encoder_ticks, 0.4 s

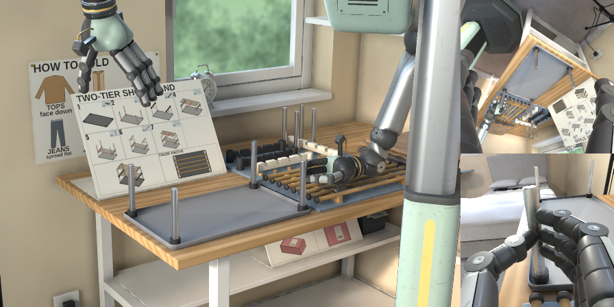R joints -31 38 -39 74 -1 64 96, 192 -165 92, 61 79 0, 79 -61 -2, 0, tips 0 -9 142, 23 7 145, 0 8 145, -23 8 145. L joints 126 67 -132 108 -71 23 -60, 459 361 405, -4 -26 -97, 99 -14 0, 126, tips 0 76 145, 23 -74 147, 0 -74 147, -23 -74 147. Torso joints 927. Base. Camera -114 1518 666, 28 -92 -29, -96 -29 1
1698,2482,1607,2885,2037,2775,3139,0,0,-9,142,23,7,145,0,8,145,-23,8,145,3485,2816,543,3276,1244,2314,1370,126,0,76,145,23,-74,147,0,-74,147,-23,-74,147,927,0,0,2048

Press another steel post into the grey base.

1704,2477,1604,2881,2035,2768,3139,3,0,-11,143,23,8,145,0,9,146,-23,9,146,3485,2815,543,3274,1244,2314,1369,126,0,76,145,23,-74,147,0,-74,147,-23,-74,147,927,0,0,2048
